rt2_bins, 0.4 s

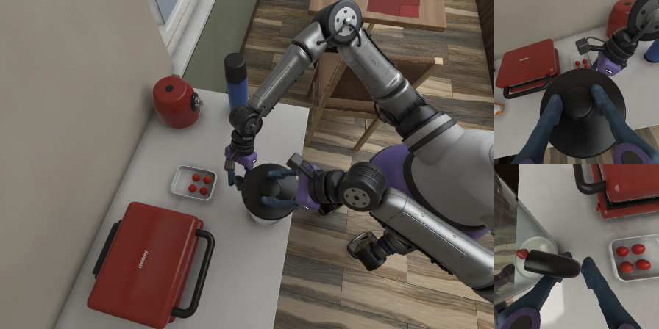R 585 -349 1030, 42 39 -82, 41 -89 -21, 17. L 535 -247 1176, 51 -54 -67, -72 -69 0, 49. Camera 658 -131 1725, -18 -34 -92, -85 52 -3

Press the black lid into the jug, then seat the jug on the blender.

0 128 128 128 128 128 128 255 129 126 117 129 127 128 155
